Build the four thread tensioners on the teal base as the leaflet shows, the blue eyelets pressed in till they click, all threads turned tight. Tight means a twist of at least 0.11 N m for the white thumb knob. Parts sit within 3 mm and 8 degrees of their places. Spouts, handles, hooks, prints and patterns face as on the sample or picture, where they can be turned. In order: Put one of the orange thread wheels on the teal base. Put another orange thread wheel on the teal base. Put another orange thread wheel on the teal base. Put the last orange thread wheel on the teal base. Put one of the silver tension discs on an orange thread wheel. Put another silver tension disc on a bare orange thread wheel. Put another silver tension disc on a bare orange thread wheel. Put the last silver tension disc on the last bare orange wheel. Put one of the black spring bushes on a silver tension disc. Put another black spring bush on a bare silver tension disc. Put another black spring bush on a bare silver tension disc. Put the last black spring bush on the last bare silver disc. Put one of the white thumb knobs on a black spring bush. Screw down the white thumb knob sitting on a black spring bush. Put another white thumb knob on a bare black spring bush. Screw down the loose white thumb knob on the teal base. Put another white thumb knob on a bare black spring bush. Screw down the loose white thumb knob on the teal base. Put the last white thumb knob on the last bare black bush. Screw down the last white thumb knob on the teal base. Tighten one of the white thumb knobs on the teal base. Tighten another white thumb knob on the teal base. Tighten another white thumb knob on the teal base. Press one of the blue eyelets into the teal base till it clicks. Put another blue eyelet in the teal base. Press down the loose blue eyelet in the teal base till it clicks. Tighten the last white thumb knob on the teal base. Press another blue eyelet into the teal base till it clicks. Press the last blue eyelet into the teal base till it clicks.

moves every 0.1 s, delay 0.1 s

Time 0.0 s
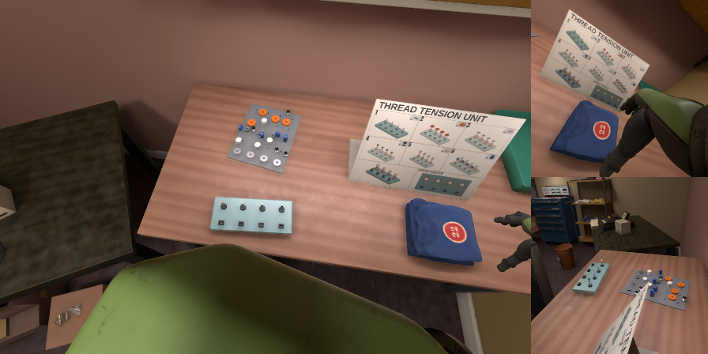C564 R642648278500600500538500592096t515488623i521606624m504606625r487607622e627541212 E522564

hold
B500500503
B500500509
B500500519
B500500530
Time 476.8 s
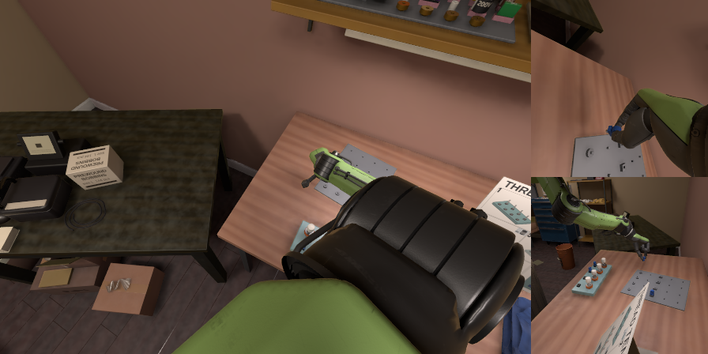C558 R552686373534594508478500598000t516538624i517556625m506545562r490543555e582613290 E460557

R469493464497509512500
R468493462498506513500
R469493462498503513500
R469494462498500513500
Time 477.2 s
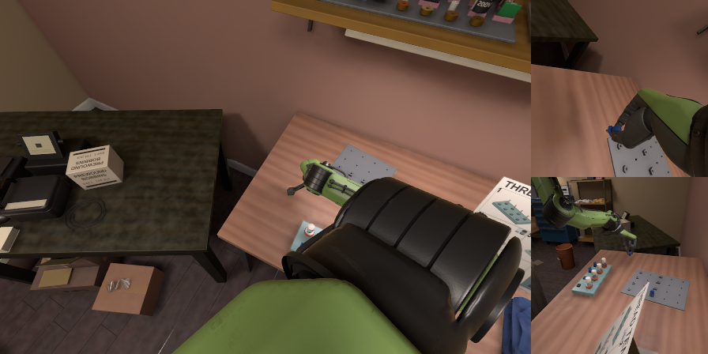C558 R538683357517599503488499599000t516538624i517556625m506545562r490543555e584614282 E460557

R468494461498498513500
R468494461498497512500
R469494462498496512500
R472494466498497511500
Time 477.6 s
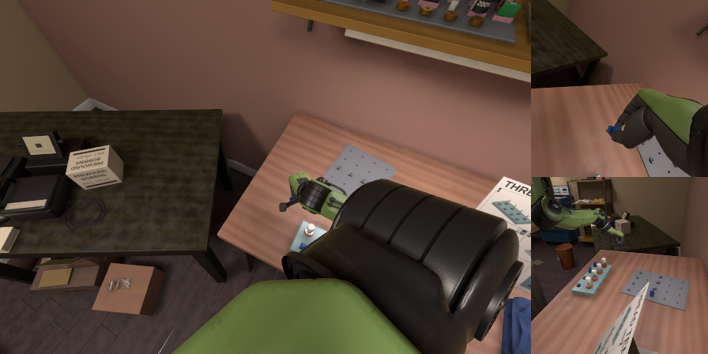C558 R525680343500600500485500599000t516538624i517556625m506545562r490543555e586615275 E460557

R478496472498498509500
R485498480499498507500
R491499488499499504500
R495499494
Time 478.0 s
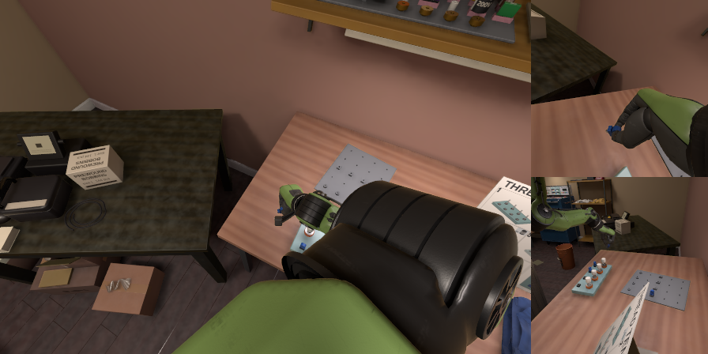C558 R516678333488599498482500598000t516538624i517556625m506545562r490543555e585616266 E460557

hold
hold
hold
B500500498
B500500490
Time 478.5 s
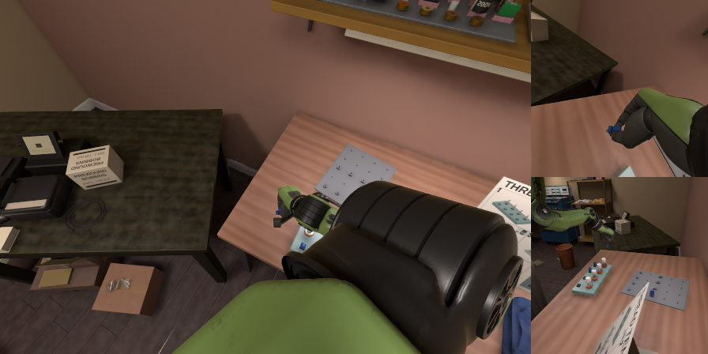C558 R515678332488599498482500598000t516538624i517556625m506545562r490543555e584617264 E460557

B500500478
Rt503515494 B500500466
R501500499500500501500 B500500456
B500500447
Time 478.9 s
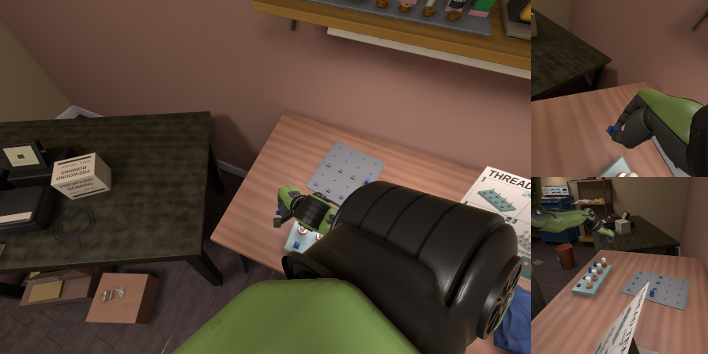C558 R515678332487599498482500598000t516538624i517556625m506545562r490543555e585617264 E460557

R501500500 B500500439
B500500433
B500500427
B500500424
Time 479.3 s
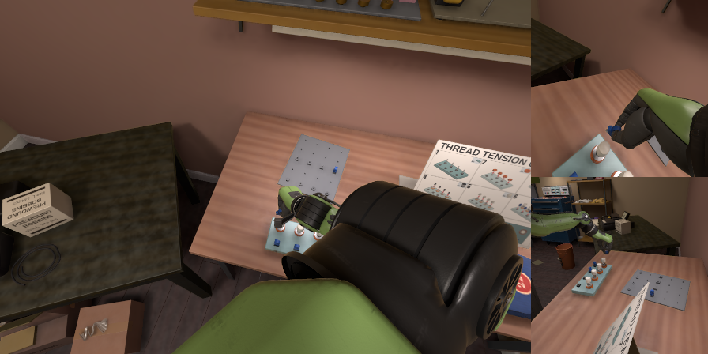C558 R516678332487599498482500598000t517538624i517556625m506545562r490543555e584616266 E460557

B500500422
B500500421
B500500423
B500500427
